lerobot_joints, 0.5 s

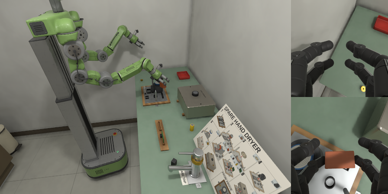R joints -7 -8 58 56 23 -80 101, 663 -128 147, 61 7 -79, 28 -95 13, 64, tips 19 -40 146, 18 40 147, -18 32 147, -18 -31 147. L joints 20 -10 71 70 39 -103 116, 622 370 321, 69 14 -71, 21 -98 0, 21, tips 19 18 147, 18 -18 146, -18 -18 147, -18 18 147. Torso joints 781. Base. Camera 254 -1192 807, 18 80 -58, 96 -28 -8
{"right_j1.pos": -6.7, "right_j2.pos": -8.2, "right_j3.pos": 58.0, "right_j4.pos": 55.9, "right_j5.pos": 23.0, "right_j6.pos": -80.2, "right_j7.pos": 100.7, "right_grip.pos": 51, "right_thumb_x.pos": 18.6, "right_thumb_y.pos": -40.3, "right_thumb_z.pos": 146.2, "right_index_x.pos": 18.4, "right_index_y.pos": 39.7, "right_index_z.pos": 146.6, "right_middle_x.pos": -18.4, "right_middle_y.pos": 31.5, "right_middle_z.pos": 147.3, "right_ring_x.pos": -18.4, "right_ring_y.pos": -31.3, "right_ring_z.pos": 146.9, "left_j1.pos": 20.4, "left_j2.pos": -10.2, "left_j3.pos": 70.5, "left_j4.pos": 70.1, "left_j5.pos": 38.5, "left_j6.pos": -103.5, "left_j7.pos": 115.9, "left_grip.pos": 16, "left_thumb_x.pos": 18.7, "left_thumb_y.pos": 18.2, "left_thumb_z.pos": 146.7, "left_index_x.pos": 18.4, "left_index_y.pos": -18.4, "left_index_z.pos": 146.2, "left_middle_x.pos": -18.4, "left_middle_y.pos": -17.8, "left_middle_z.pos": 146.6, "left_ring_x.pos": -18.4, "left_ring_y.pos": 18.1, "left_ring_z.pos": 146.7, "t1.pos": 780.7, "forward.pos": 0.0, "left.pos": 0.0, "turn_left.pos": 0.0}

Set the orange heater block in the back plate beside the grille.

{"right_j1.pos": -15.7, "right_j2.pos": -18.4, "right_j3.pos": 67.0, "right_j4.pos": 62.5, "right_j5.pos": 18.4, "right_j6.pos": -88.8, "right_j7.pos": 124.8, "right_grip.pos": 51, "right_thumb_x.pos": 18.6, "right_thumb_y.pos": -40.4, "right_thumb_z.pos": 146.2, "right_index_x.pos": 18.4, "right_index_y.pos": 39.6, "right_index_z.pos": 146.6, "right_middle_x.pos": -18.4, "right_middle_y.pos": 14.6, "right_middle_z.pos": 143.4, "right_ring_x.pos": -18.4, "right_ring_y.pos": -13.7, "right_ring_z.pos": 142.9, "left_j1.pos": 20.4, "left_j2.pos": -10.2, "left_j3.pos": 70.5, "left_j4.pos": 70.1, "left_j5.pos": 38.5, "left_j6.pos": -103.5, "left_j7.pos": 115.9, "left_grip.pos": 16, "left_thumb_x.pos": 18.8, "left_thumb_y.pos": 17.5, "left_thumb_z.pos": 146.7, "left_index_x.pos": 18.4, "left_index_y.pos": -18.5, "left_index_z.pos": 146.1, "left_middle_x.pos": -18.4, "left_middle_y.pos": -18.8, "left_middle_z.pos": 146.5, "left_ring_x.pos": -18.4, "left_ring_y.pos": 17.6, "left_ring_z.pos": 146.7, "t1.pos": 780.7, "forward.pos": 0.0, "left.pos": -0.1, "turn_left.pos": 0.0}
